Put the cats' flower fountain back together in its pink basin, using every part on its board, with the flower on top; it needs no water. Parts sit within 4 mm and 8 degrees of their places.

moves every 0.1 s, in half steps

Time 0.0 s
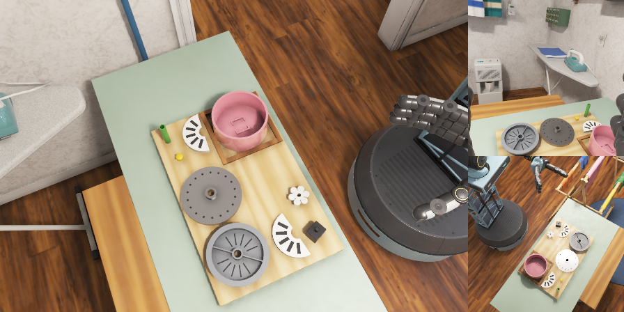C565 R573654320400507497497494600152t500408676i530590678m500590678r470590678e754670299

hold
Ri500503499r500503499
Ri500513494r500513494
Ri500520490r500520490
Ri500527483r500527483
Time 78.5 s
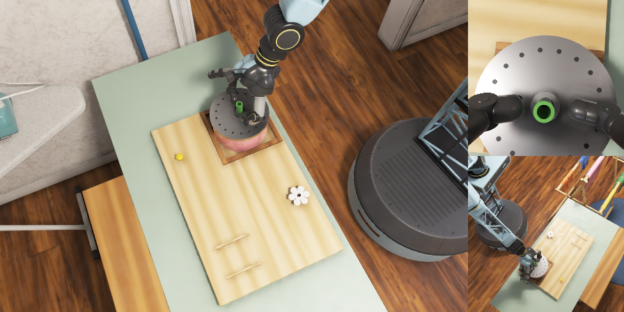C565 R498737398461590478456503590042t500466658i530624657m500532660r470624658e591582437

R508458505
R504476502
R503492501
hold
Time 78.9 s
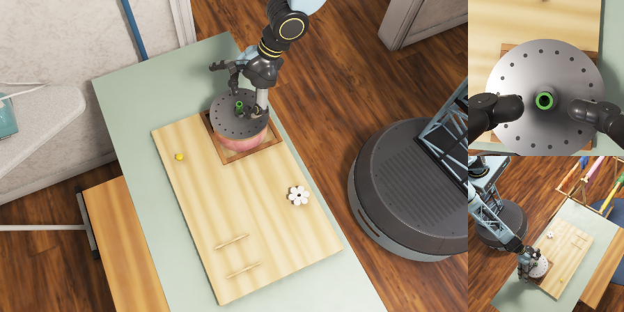C565 R499731399461590478456503590042t500466658i530624657m500532660r470624657e594578438

hold
Rt500500501
Rt500493508m500507507
Rt500476518m500525517
Rt500457519m500545518
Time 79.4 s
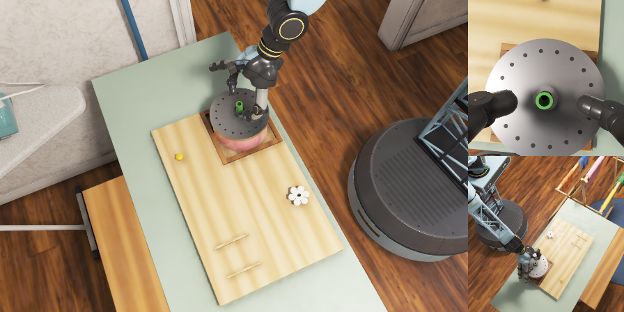C565 R499731399461590478456503590074t500452671i530624657m500549674r470624657e594578438

Rt500454510m500548509
Rt500468502m500531501
Rt500484498m500514498
Rt500491498
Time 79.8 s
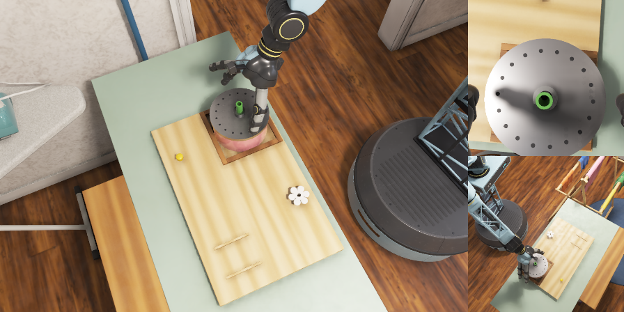C565 R499731399461590478456503590152t500413677i530624657m500590678r470624657e594578438

Rt500494499
Rt500496499
R502498499t500501499m500498500
R510486489t500505499m500494500
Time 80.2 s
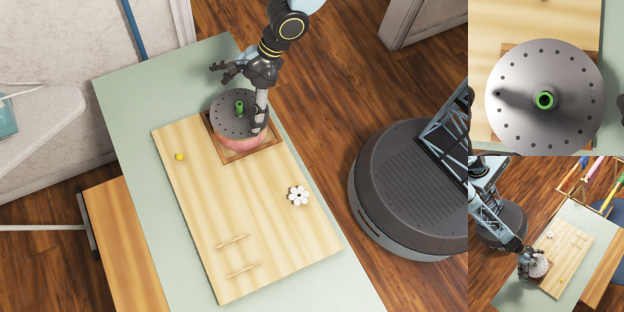C565 R499731399461590478456503590152t500410676i530624657m500589678r470624657e594578438

R518472477500502500500t500508499m500491500
R527464464499504503500t500509500m500490500
R533466455499504503500t500510500m500490500
R539472452500506504500t500509500m500490500
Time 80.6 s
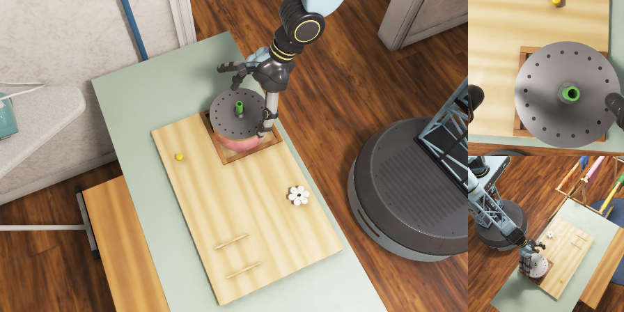C565 R505724391459589479459503591131t500421676i530624657m500575678r470624657e599571431

R539478450499506506500t500508500m500490500
R543486447499506506500t500506500m500490500
R542494450500506504500t500506500m500489500
R542502446500506504500t500507500m500489500
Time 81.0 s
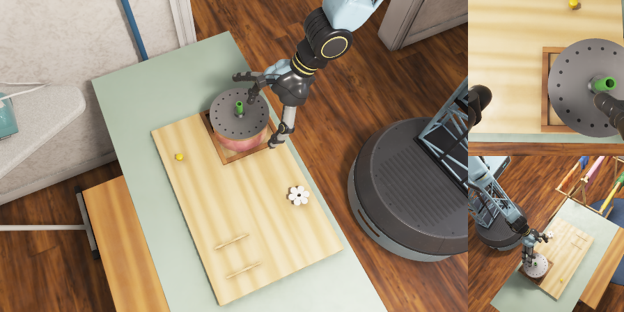C565 R514721379454587480463502593110t500429676i530624657m500563678r470624657e604563416

R542508446499506506500t500508500m500489500
R542514450499508506500t500508500m500489500
R540516451500508504500t500509500m500489500
R541522448500506504500t500509500m500488500e504500415
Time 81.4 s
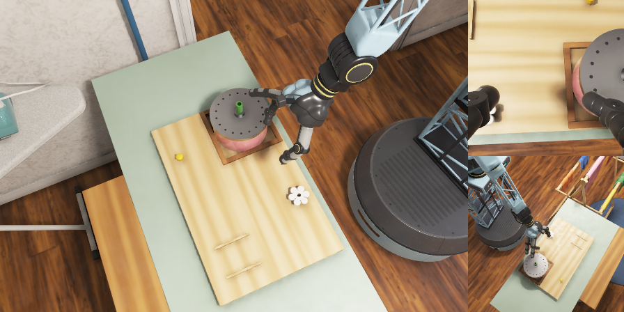C565 R523724368450585482468501595088t500438676i530624657m500549678r470624657e605561400

R540526451500506504500t500509499m500489500
R537530453500506504500t500509499m500495500
R537532453500506504500t500509500m500496500
R535534454501506506500t500509500m500498500
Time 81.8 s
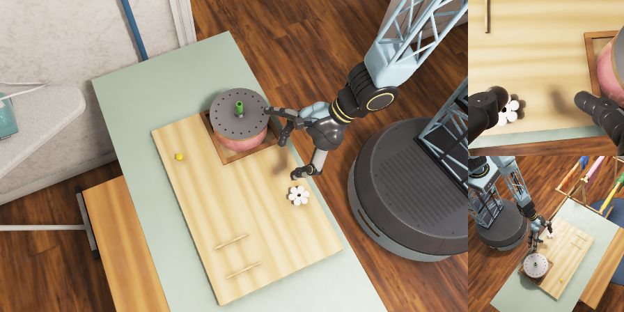C565 R530730359447583484472500596072t500447676i530624657m500542678r470624657e604563385

R535538454501508506500t500510500
R533540455500508504500t500502500m500496499
R533544458500506504500t500507499i500497503m500487497r500496504
R529546463500506504500t500502500i500501500m500501500r500501500
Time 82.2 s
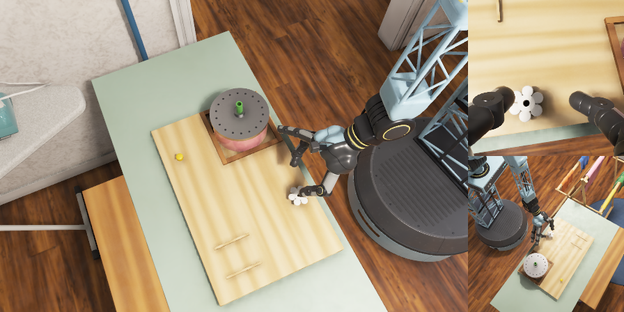C565 R538739350443581487477499597059t500454676i530624657m500536677r470624658e601570370

R524548464500504504500t500502500i500501500m500501501
R517544471t500502500m500507501
R508536483
R502522492
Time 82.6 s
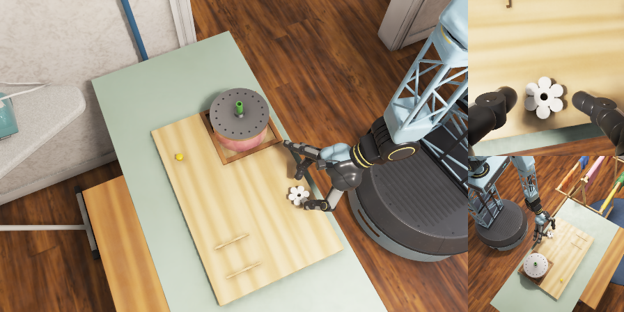C565 R541749343441580489479498598060t500457676i530623658m500540678r470623658e597578361

R499510498500502500500
R500502500i500502498
R501500502500500500500
hold
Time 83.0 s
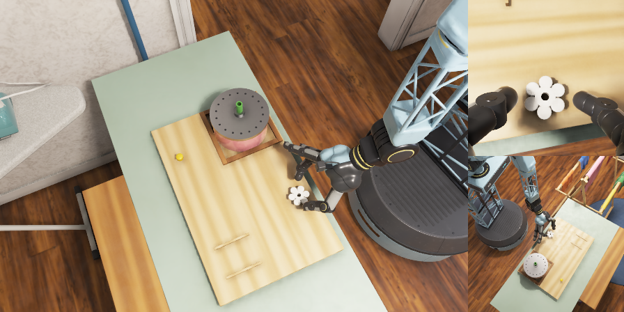C565 R541750343441580489479498598060t500457676i530623659m500540678r470623658e596579360

hold
R494516499
R488532500e478528488
R488536500501500497500
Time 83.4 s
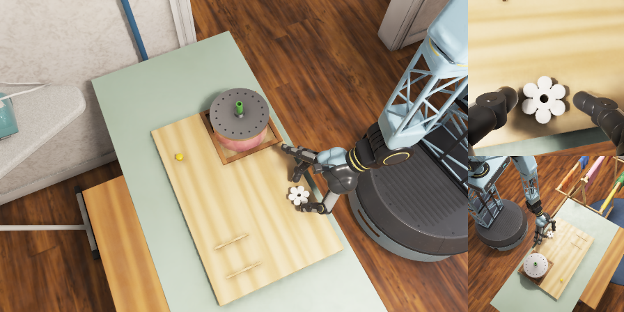C565 R540754343441580489479498598060t500457676i530623659m500540678r470623658e594582359

R494526499
R502514499
R500506500
hold
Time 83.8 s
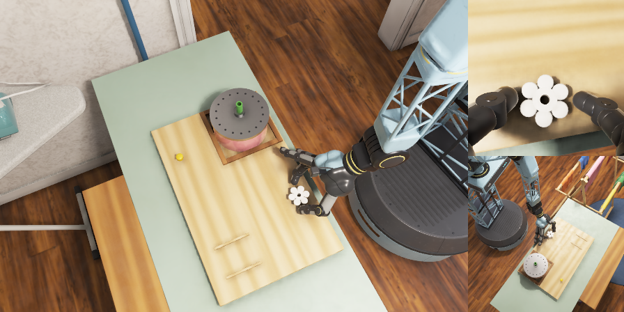C565 R540757343442581489479498598060t500457676i530623659m500540678r470623658e591586358

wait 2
Rt500503500i500502498m500497500
Rt500505500m500495500
hold
Rt500505500m500495500
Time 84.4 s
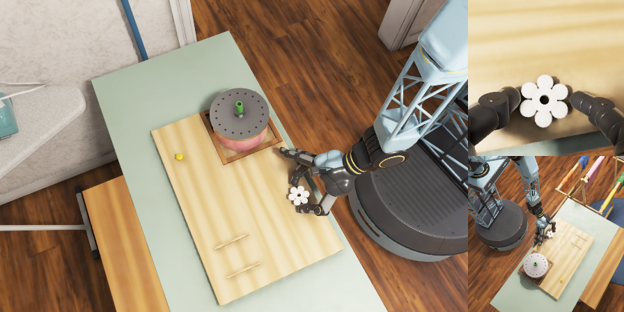C565 R539757343442581489479498598053t500460676i530622659m500536678r470623658e591586358

Rt500505500m500495500
Rt500505500
Rt500505500m500496500
Rt500503499m500495499r500501499
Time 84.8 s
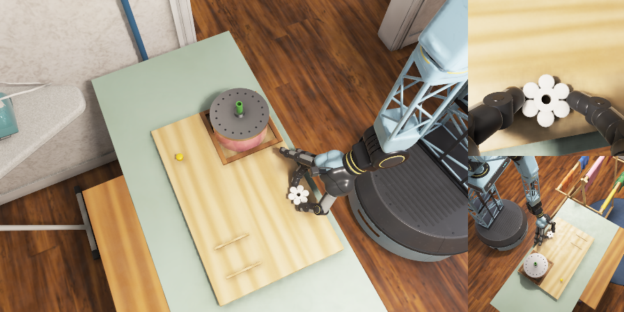C565 R539757343442581489479498598045t500465676i530622660m500533678r470623658e591586358

Rt500508498i500499500m500486496r500498502
Rt500513496i500495504m500477493r500494505
Rt500515496i500493506m500476493r500491507
Rt500516496i500494505r500491507
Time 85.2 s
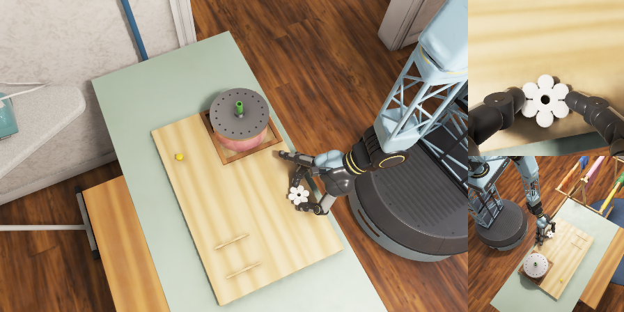C565 R539757343442581489479498598042t500465675i530614666m500531677r470613666e591586358

Ri500495503m500477493r500494504
Ri500496503r500498502
Ri500498501
R498490501
